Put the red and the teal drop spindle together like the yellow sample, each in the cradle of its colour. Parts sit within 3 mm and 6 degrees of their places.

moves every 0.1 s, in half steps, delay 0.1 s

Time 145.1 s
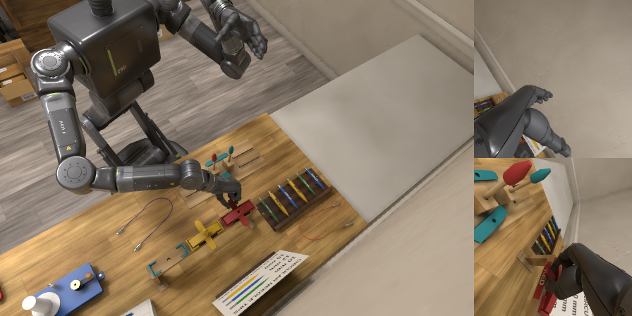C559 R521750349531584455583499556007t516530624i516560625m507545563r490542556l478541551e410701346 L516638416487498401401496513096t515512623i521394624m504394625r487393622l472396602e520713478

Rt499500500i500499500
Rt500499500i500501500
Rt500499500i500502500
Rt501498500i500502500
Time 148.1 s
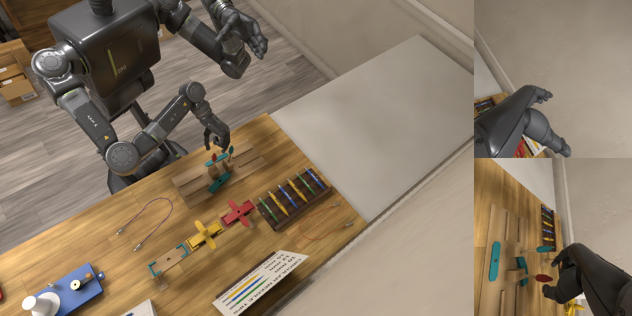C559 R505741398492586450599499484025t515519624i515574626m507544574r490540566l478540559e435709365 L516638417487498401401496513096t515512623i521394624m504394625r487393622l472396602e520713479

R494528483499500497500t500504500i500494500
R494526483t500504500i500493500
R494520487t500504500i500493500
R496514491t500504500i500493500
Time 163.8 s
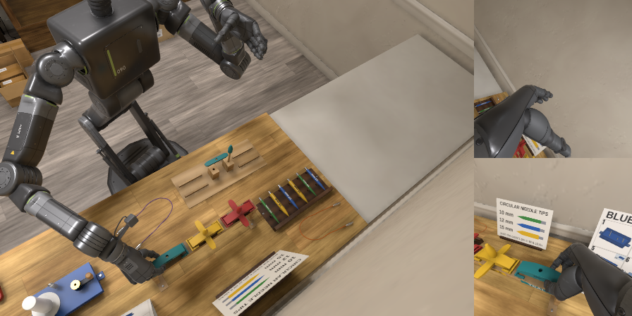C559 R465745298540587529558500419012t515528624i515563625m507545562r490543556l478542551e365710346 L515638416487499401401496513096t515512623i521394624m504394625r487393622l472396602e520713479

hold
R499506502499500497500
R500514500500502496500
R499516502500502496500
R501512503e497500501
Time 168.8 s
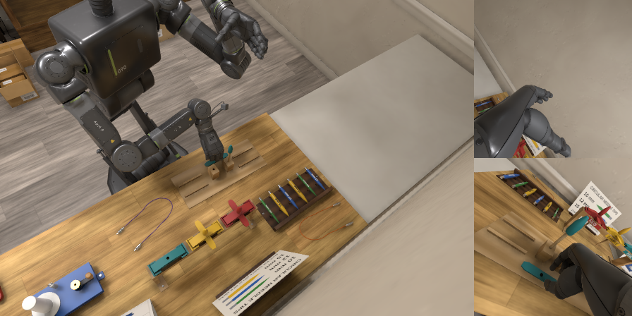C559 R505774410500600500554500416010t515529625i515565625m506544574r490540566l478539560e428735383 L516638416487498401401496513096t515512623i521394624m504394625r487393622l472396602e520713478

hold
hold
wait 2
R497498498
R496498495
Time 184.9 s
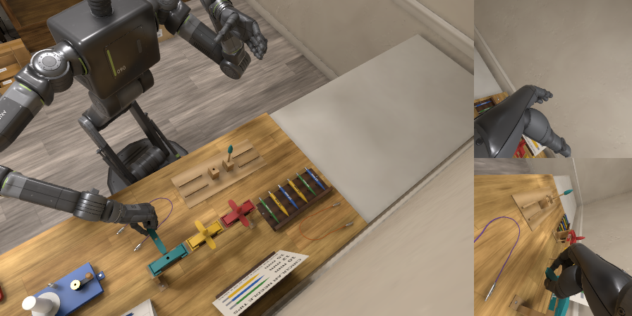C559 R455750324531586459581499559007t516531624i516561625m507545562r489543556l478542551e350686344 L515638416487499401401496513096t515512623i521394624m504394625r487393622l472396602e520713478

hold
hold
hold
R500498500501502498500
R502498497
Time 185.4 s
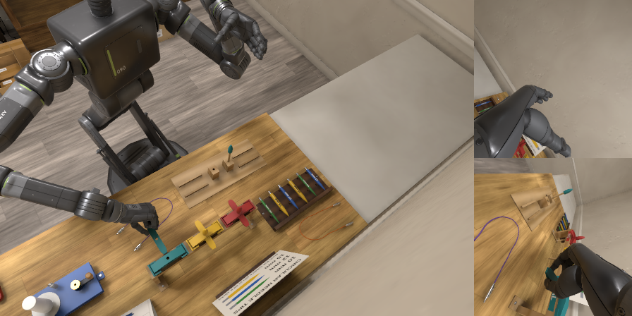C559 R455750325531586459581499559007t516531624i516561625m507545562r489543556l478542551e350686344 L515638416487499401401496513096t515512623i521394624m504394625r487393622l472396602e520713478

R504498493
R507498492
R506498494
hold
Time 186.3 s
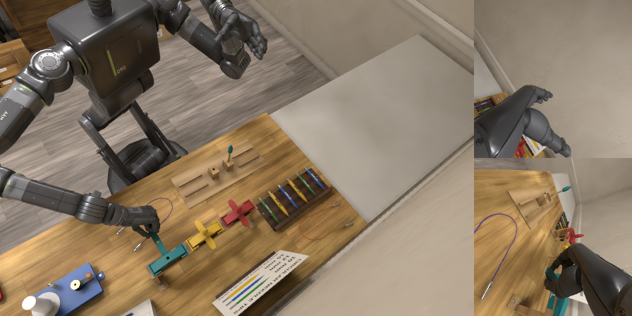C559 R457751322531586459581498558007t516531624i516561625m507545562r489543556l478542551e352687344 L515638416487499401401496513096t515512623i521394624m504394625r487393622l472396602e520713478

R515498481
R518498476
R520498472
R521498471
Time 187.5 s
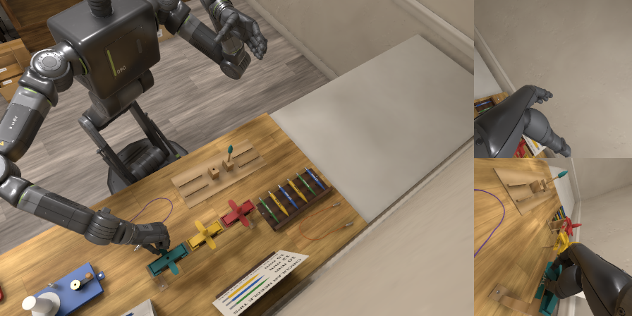C559 R466751310531586459581498558007t516531624i516561625m507545562r489543556l478542551e363691341 L515638416487499401401496513096t515512623i521394624m504394625r487393622l472396602e520713478

R499498506t501500500i500499500
Rt500499500i500501500
Rt500499500i500501500
Rt500498500i500502500
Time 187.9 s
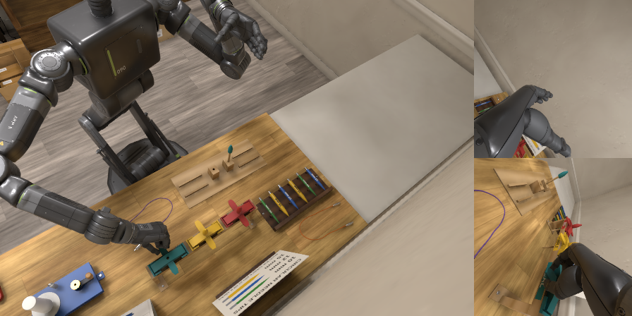C559 R465751310531586459581498558010t516529624i516563626m507545562r489543556l478542551e363691341 L515638416487499401401496513096t515512623i521394624m504394625r487393622l472396602e520713478

Rt500497500i500503500
Rt500494500i500507500m500499504r500498504l500499503
R498494503t500499500i500502500r500499503
R493478512t499496500i499506500m500499508r500498507l501498506
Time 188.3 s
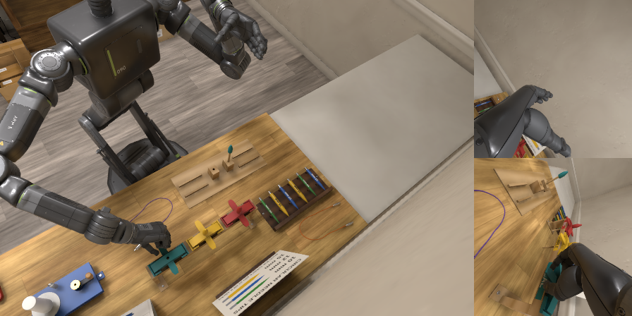C559 R465751310531586459581498558016t516525624i516568626m507544565r490542558l478541553e362691341 L516638416487499401401496513096t515512623i521394624m504394625r487393622l472396602e520713478

R491460525t499494500i499507500m500499507r500500504
R504448550500502500500r500500504l500500503
R523446577500504500500t500496500r500500502l500500502
R539452593500506500500m500500502r500500502e512480495
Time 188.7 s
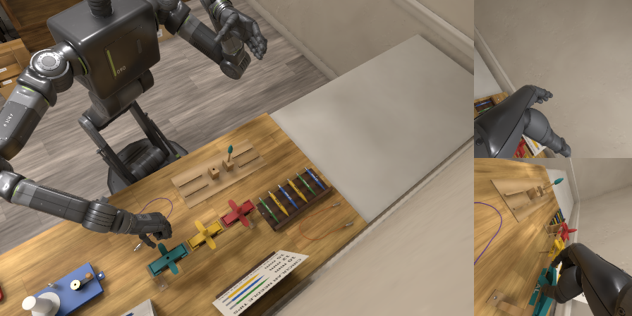C559 R465743317530586459582498557024t515520624i515574626m507543572r490542563l478540557e359688341 L515638416487499401401496513096t515512623i521394624m504394625r487393622l472396602e520713478

R551462600500506500500e528482491
R556470603500506500500r500499501l501500501
R556474601502508501500
R558476600502508501500r500499501
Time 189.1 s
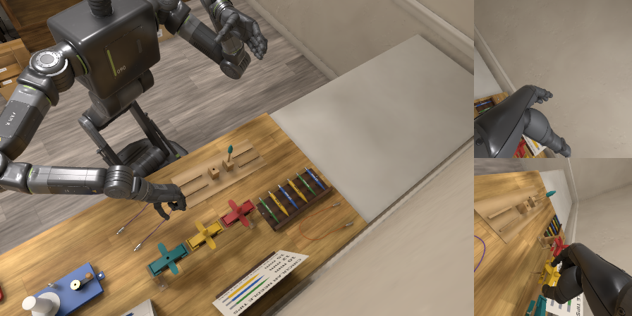C559 R475736338529586457584499554025t515519624i515575626m507543574r490541565l478539559e364685340 L516638416487499401401496513096t515512623i521394624m504394625r487393622l472396602e520713479

R560480601500508500500
R559484603500510500500
R559486603500510500500
R562490602500510500500e606510507
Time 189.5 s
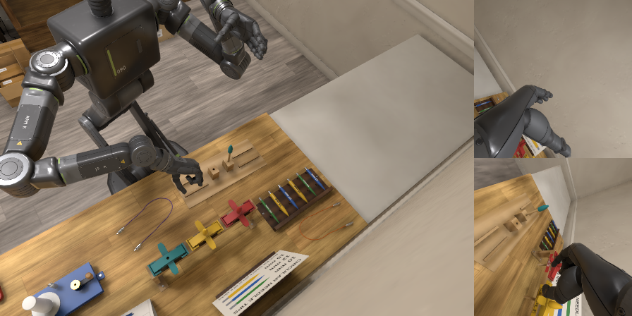C559 R487733358525586456588499548025t515519624i515575626m507543574r490540566l479539559e380687338 L516638416487499401401496513096t515512623i521394624m504394625r487393622l472396602e520713478

R562492602500512500500e613510516
R560496601502514501500e617510525
R560500601502514501500e616512534
R561504599500514500500
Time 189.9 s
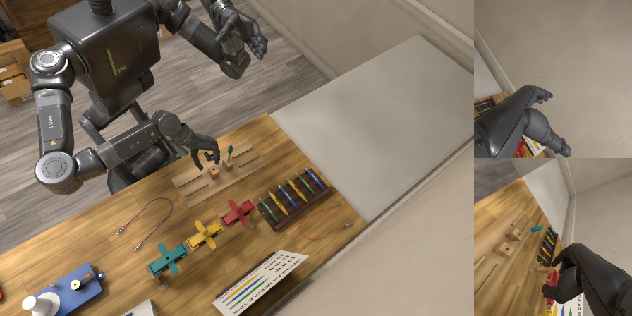C559 R500732379521587454591500540025t515519624i515575626m507543574r490540566l479539559e404689342 L516638416487499401401496513096t515512623i521394624m504394625r487393622l472396602e520713479

R561508599500516500500
R558520597500520500500
R554528591501524498500
R542532572503526499500e581522571
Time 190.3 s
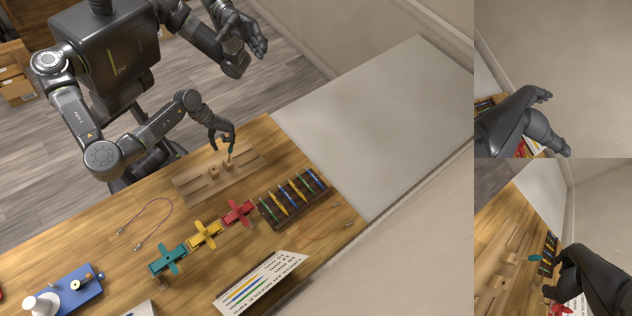C559 R513735399514587452596500528025t515519624i515575626m507543574r490540566l479539559e428693354 L516638416487498401401496513096t515512623i521394624m504394625r487393622l472396602e520713478

R526528547502526501500
R510518522500520500500
R503510506500514500500
R498504499
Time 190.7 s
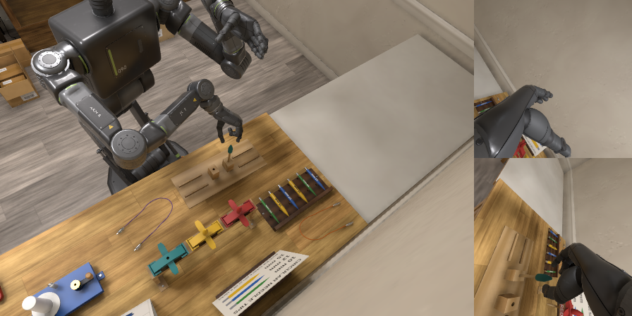C559 R518740408506587451599500512025t515519624i515575626m507543574r490540566l479539559e441697366 L516638417487498401401496513096t515512623i521394624m504394625r487393622l472396602e520713478

hold
hold
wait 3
R497496498
R495498497
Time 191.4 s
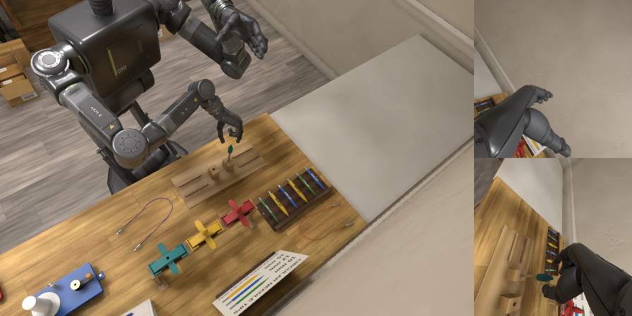C559 R518741408505587451600500510025t515519624i515575626m507543574r490540566l479539559e441697367 L516638417487498401401496513096t515512623i521394624m504394625r487393622l472396602e520713478

hold
hold
hold
R499510493t500505500i500494500
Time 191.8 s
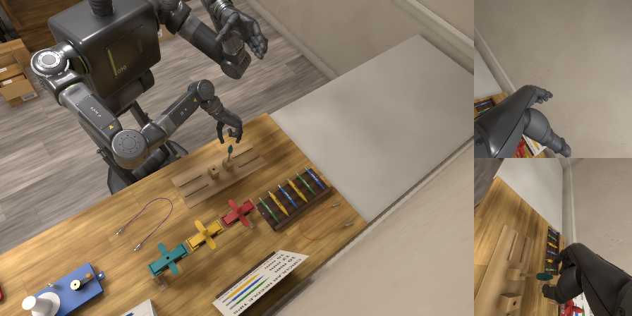C559 R517741408505587452599500510025t515519624i515575626m507543574r490540566l479539559e441697367 L516638416487498401401496513096t515512623i521394624m504394625r487393622l472396602e520713478

R502522485
R501528482t500505500i500494500
R500526484t500504500i500493500
R498520487502500501500t500504500i500493500
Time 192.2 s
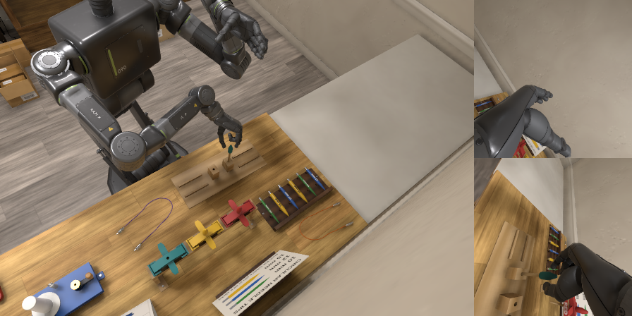C559 R518746405505587451600500510017t515524624i515569626m507543574r490540566l479539559e440699366 L516638416487498401401496513096t515512623i521394624m504394625r487393622l472396602e520713478

R499514490t500504500i501493500
R498506495500500500500t500504500i501493500
Rt500504500i501493500
Rt500505500i501493500
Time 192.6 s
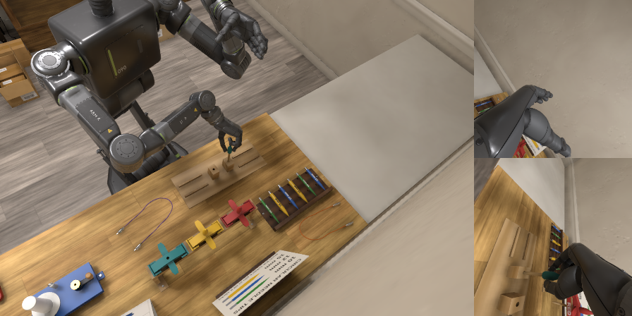C559 R518749403504588452600501510008t515528624i516560626m507543574r490540566l479539559e439701366 L516638416487498401401496513096t515512623i521394624m504394625r487393622l472396602e520713478

Rt500502500i500496499
Rt500508498i501491497m500500499r500500499l500500499
Rt501513496i502487495m500500497r500500497l500500497
Rt501515495i502486494l501500497
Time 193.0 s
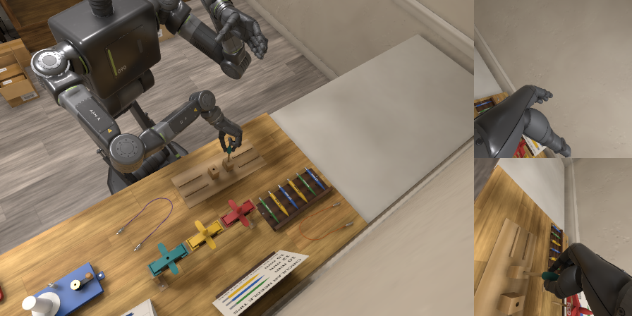C559 R518749403504588452600501510007t515529625i516557626m507543573r490540565l479539559e439701365 L516638417487498401401496513096t515512623i521394624m504394625r487393622l472396602e520713478

Rt502517495i503484494m500500497r500500497
Rm500500497r500500497l501501498
R497484501t501516496m500500497l500500498
R497460501m500500497r500500497l500500498
R498436499m500500497l500500498
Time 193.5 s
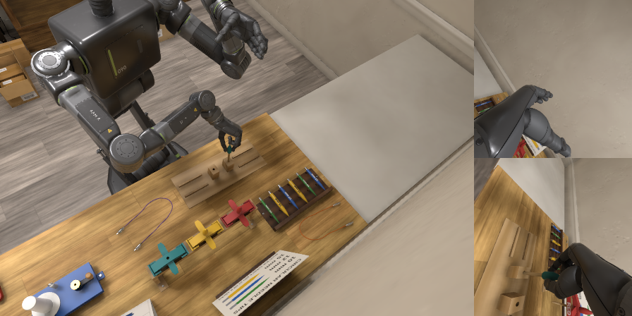C559 R518748403504588452600501510005t515530624i516557626m507543569r490540561l479540555e439701365 L516638416487498401401496513096t515512623i521394624m504394625r487393622l472396602e520713478

R498422496m500500497r500501497l500501498e505456491
R488420477500496500500e487452474
R473428443500488500500m500501497r500501498l500501498e453458448
R457440409500484500500e424468432
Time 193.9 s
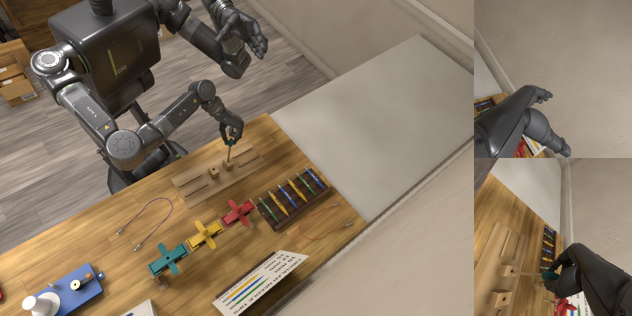C559 R518733402505587452599500511005t515530625i517557626m507543565r490541558l478541553e439693363 L516638417487498401401496513096t515512623i521394624m504394625r487393622l472396602e520713478

R449448391500482500500e401470423
R446456389502482501500t502516495m500501499r500501499l500501499
R443460390502484501500
R443462390500484500500
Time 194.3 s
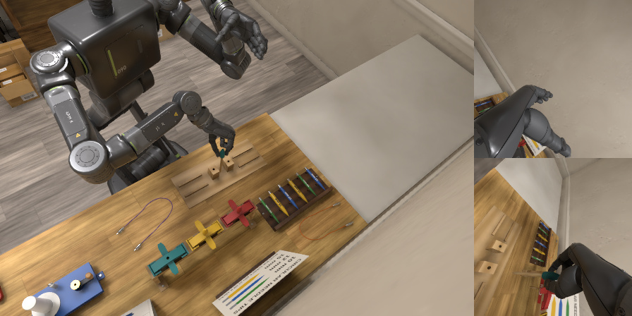C559 R509723381511588453597501523006t515530625i517557626m507545563r490541556l478541551e420687348 L516638416487499401401496514096t515512623i521394624m504394625r487393622l472396602e520713478

R443468390500484500500
R442472387500486500500
R441474389500486500500
R441476389500486500500e407484489
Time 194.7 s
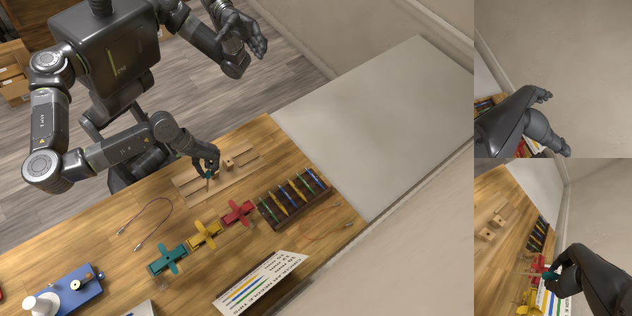C559 R498716357516588455594500534006t515530624i516558626m507545563r490542556l478542551e397684339 L516638416487498401401496514096t515512623i521394624m504394625r487393622l472396602e520713478

R440478388500484500500
R440480388500484500500
R441482389500486500500
R442484391500486500500
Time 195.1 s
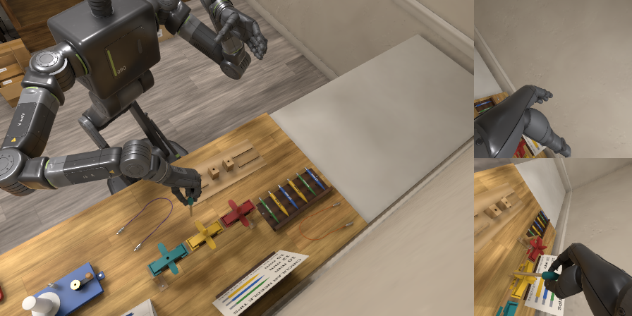C559 R486712333521588457590500544006t515530624i516558626m507545563r490542556l478542551e379682338 L515638416487499401401496513096t515512623i521394624m504394625r487393622l472396602e520713478

R442486396499484502500
R450488410497486501500
R458492423497488501500t503515495r499501500
R470500448500488500500e497496501
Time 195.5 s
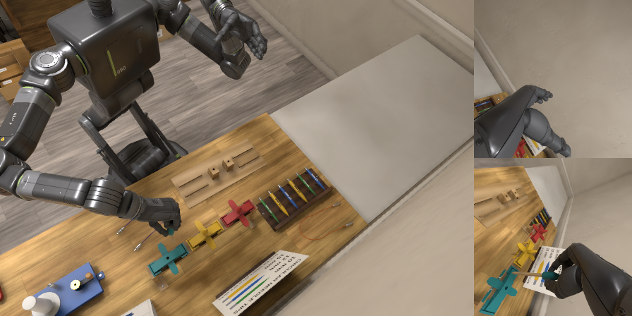C559 R474709310525588460585500553006t515530624i516558626m507545563r490542556l478542551e372683338 L515638416487499401401496513096t515512623i521394624m504394625r487393622l472396602e520713478

R482508471500492500500e500498500
R493508489497496501500
hold
hold
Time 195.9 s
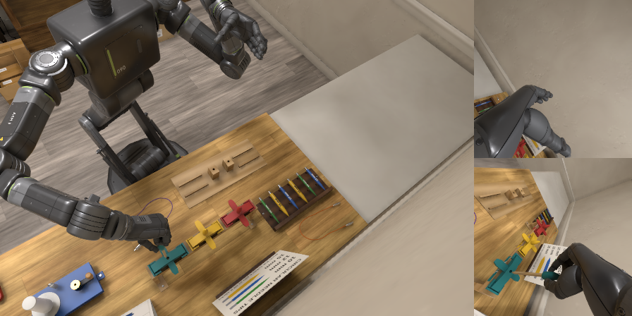C559 R470711302528588461582500558006t516530624i517558626m507545563r489543556l478542551e372683338 L515638416487499401401496513096t515512623i521394624m504394625r487393622l472396602e520713479

R500496504500500500500
hold
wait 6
R503496506
hold
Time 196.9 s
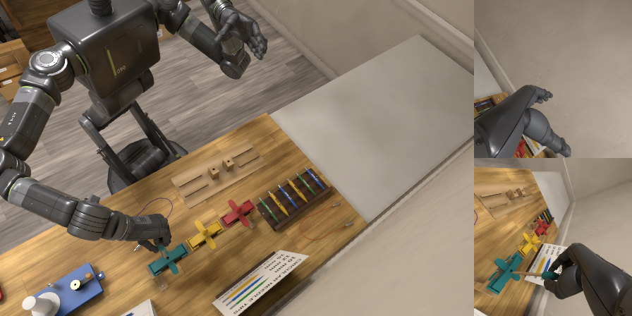C559 R470711302528588461581500558006t516530624i516558626m507545563r489543556l478542551e372683338 L515638416487499401401496513096t515512623i521394624m504394625r487393622l472396602e520713479

R502496505
hold
hold
R502498505
R503500506
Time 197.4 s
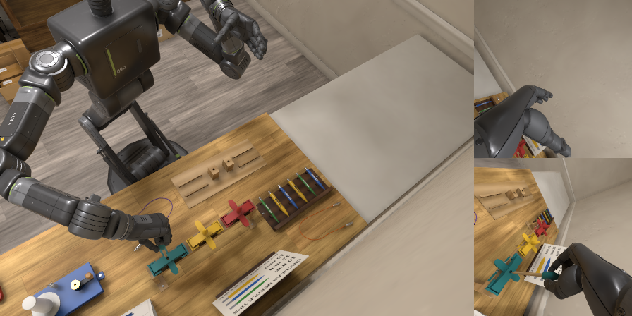C559 R470711303528588461581500558006t516530624i516558626m507545563r489543556l478542551e372683338 L515638416487499401401496513096t515512623i521394624m504394625r487393622l472396602e520713479

R503504506500498500500
R502504505
R500506504
R498510503
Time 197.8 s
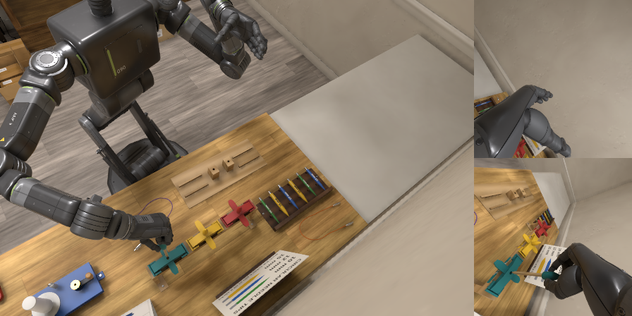C559 R471712303528588461581500559006t516530624i517558626m507545563r489543556l478542551e372683338 L516638416487499401401496513096t515512623i521394624m504394625r487393622l472396602e520713479

R498516503
R500518504
R501510503
hold
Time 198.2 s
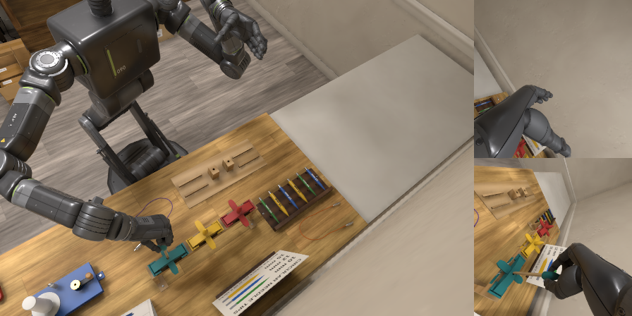C559 R471716303528588461581500559006t516530624i516558626m507545563r489543556l478542551e372685339 L515638416487499401401496513096t515512623i521394624m504394625r487393622l472396602e520713479

hold
hold
R498520503
R498544503
R498562503
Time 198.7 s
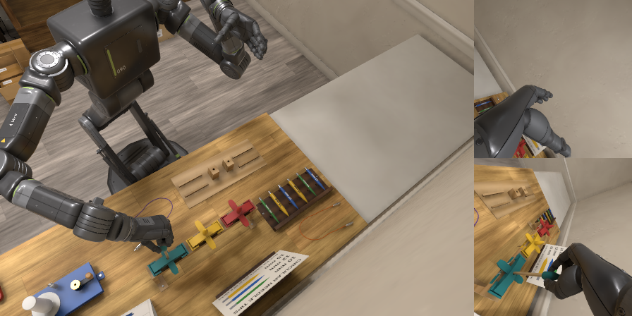C559 R471719303528588461581500559006t516530624i516558626m507545563r489543556l478542551e371687339 L516638416487499401401496513096t515512623i521394624m504394625r487393622l472396602e520713479

R501568503
R501570503
R501566503
R498552503e499512502
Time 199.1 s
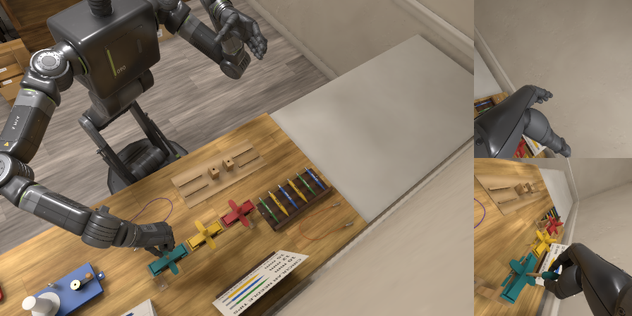C559 R471732303528588461581500559006t516530624i516558626m507545563r489543556l478542551e371691339 L515638416487499401401496513096t515512623i521394624m504394625r487393622l472396602e520713479

R498538503
R498526503
R500522504
R501512503
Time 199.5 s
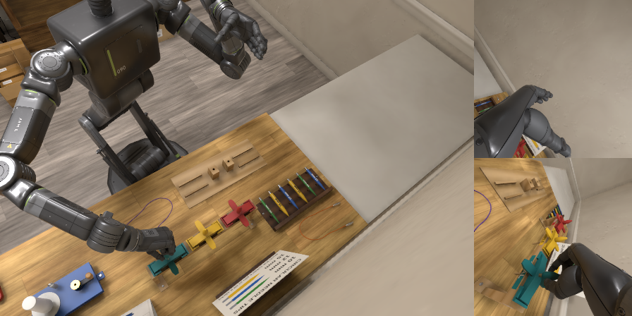C559 R471741303528588461581500559006t516530624i516558626m507545563r489543556l478542551e371693340 L515638416487499401401496513096t515512623i521394624m504394625r487393622l472396602e520713479

hold
hold
hold
Rt501508498i501492497
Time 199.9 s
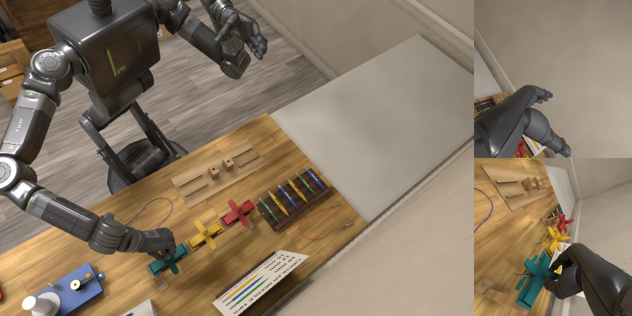C559 R471743303528588461581500559006t516530624i516558626m507545563r489543556l478542551e371694340 L516638416487499401401496513096t515512623i521394624m504394625r487393622l472396602e520713479

R498498503t499500500i500499500
Rt500499500i500501500
Rt500499500i500501500
Rt501498500i500502500
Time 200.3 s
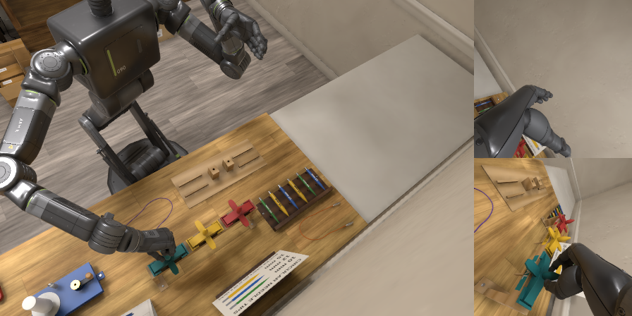C559 R471743303528588461581500559009t515529624i516559626m507545563r489543556l478542551e371694340 L515638416487499401401496513096t515512623i521394624m504394625r487393622l472396602e520713479

Rt501497500i500502500
Rt500492500i499511499m500498503r500500503l501498503
R500494504t499500500i499503499m500499503r500499504l500499503
R497480510t499497500i499506499m500499508r501497505l501498506
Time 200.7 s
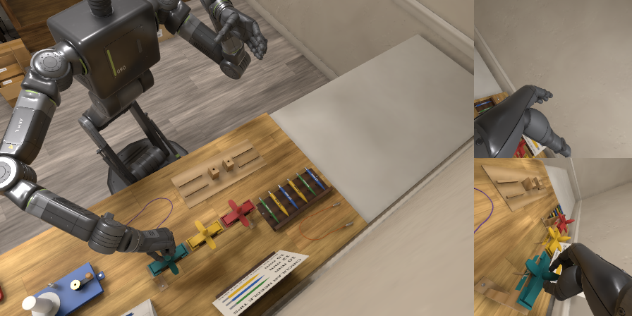C559 R471743303528588461581500559014t516525624i516563626m507545563r489543557l478542551e371694340 L515638416487499401401496513096t515512623i521394624m504394625r487393622l472396602e520713479

R491460516t499493500i499508500m500499507r500498505l500499504
R480448523t500486500i500514500m499500507r500500504l500500503
R466446527t500485500i500515500m499500503r500501503l500500502
R444456535t500491500m500500502r500500502
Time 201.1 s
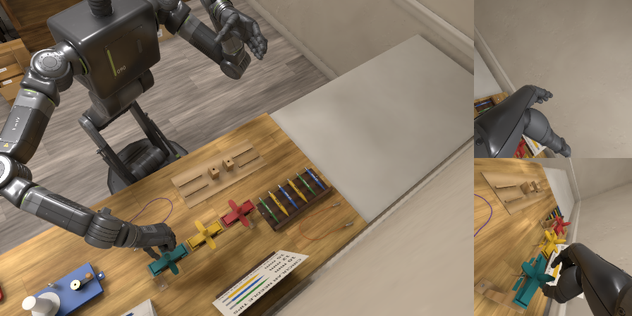C559 R469737306528588461581500559027t515517625i515574626m507543572r490540563l478540557e367692340 L516638416487499401401496513096t515512623i521394624m504394625r487393622l472396602e520713479

R420470540t500497500m500500501r500500502l501500501
R406480543l501500501
R410482541r500500501
R422486536
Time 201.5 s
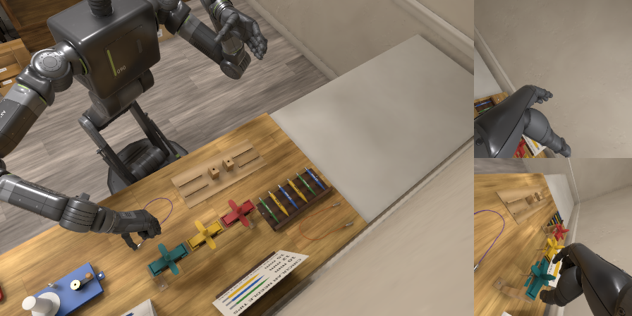C559 R454730313528588461581500559040t515509625i515584625m506543574r490541565l478540558e351686344 L515638416487499401401496514096t515512623i521394624m504394625r487393622l472396602e520713479

R437490531l500499501
R455492523
R471496515500500500500
R486498508
